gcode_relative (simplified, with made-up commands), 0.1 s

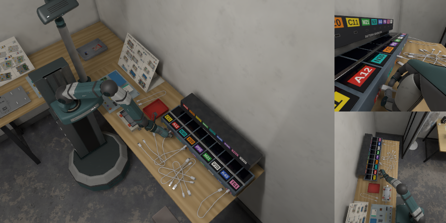R 538 452 26, -2 61 -79, 100 2 -1, 2, tips 18 34 106, 19 57 108, 7 45 63. Base. Camera 1323 -139 1703, -46 34 -82, 63 78 -3

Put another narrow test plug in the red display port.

G91 G1 X0.2 Y0.5 Z-0.5 A0.0 B0.0 C0.0 S0.0
M100 (thumb) 0.1 0.7 -0.9
